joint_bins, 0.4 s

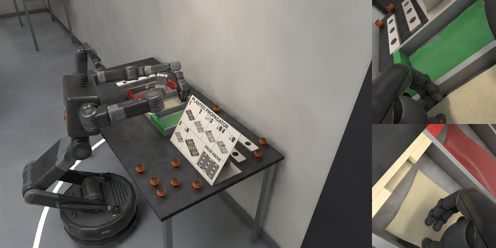R joints 107 7 -98 75 105 -69 -35, 516 63 52, 15 -32 -94, -15 93 -34, 16, tips 15 31 124, 24 62 125, 6 62 125, -10 40 66, -21 39 60. L joints 90 14 -59 43 91 -82 -55, 664 89 60, -1 3 -100, -19 98 4, 17, tips 15 -31 124, 24 -63 125, 6 -63 125, -10 -40 66, -21 -39 60. Torso joints 181. Base. Camera 23 -1590 1157, 30 75 -59, 93 -37 1

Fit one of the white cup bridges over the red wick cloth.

133 132 132 131 131 122 129 44 128 128 128 128 128 128 128 128 128 128 128 128 128 128 128 131 128 131 130 128 127 132 45 128 128 128 128 128 128 128 128 128 128 128 128 128 128 128 128 128 128 128
